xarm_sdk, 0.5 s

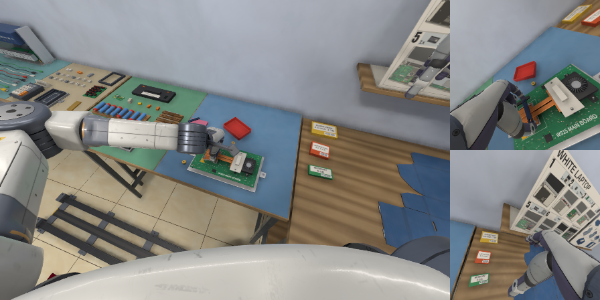R 410 -450 366, 0 0 -100, 62 -79 0, 96, tips 15 -12 123, 21 106 124, 4 106 125, -13 107 122, -28 104 102. L 478 -10 69, 3 -2 -100, -91 42 -4, 35, tips 15 -11 124, 14 -79 125, 6 -45 63, -10 -43 56, -22 -41 51. Base. Head -5 54. Camera 123 -7 563, 59 -5 -81, -9 -100 0
right.set_servo_cartesian([410.2, -449.8, 366.4, -180.0, -0.1, 38.2])
right.set_gripper_position(850)
right.move_thumb(15.0, -12.0, 123.1)
right.move_index(21.1, 105.6, 124.2)
right.move_middle(4.0, 106.3, 125.3)
right.move_ring(-12.5, 106.7, 121.6)
right.move_little(-28.1, 104.4, 102.2)
left.set_servo_cartesian([478.1, -9.9, 68.9, -177.9, -0.1, -114.9])
left.set_gripper_position(313)
left.move_thumb(15.1, -11.3, 124.4)
left.move_index(14.4, -78.6, 125.1)
left.move_middle(6.3, -44.7, 62.7)
left.move_ring(-10.0, -43.1, 55.6)
left.move_little(-21.8, -41.4, 50.9)
base.move(0.0, 0.0, 0.0)
head.move(-5.1, 53.9)

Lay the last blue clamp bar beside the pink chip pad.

right.set_servo_cartesian([410.3, -449.8, 366.4, -180.0, -0.1, 38.2])
left.set_servo_cartesian([487.7, -6.8, 75.5, -178.0, -0.1, -117.4])
left.set_gripper_position(181)
left.move_thumb(16.2, -30.8, 121.6)
left.move_index(16.3, -60.6, 122.3)
left.move_middle(6.3, -44.7, 62.5)
left.move_ring(-10.3, -42.6, 55.7)
left.move_little(-21.3, -41.0, 51.2)
base.move(0.1, 0.1, 0.0)
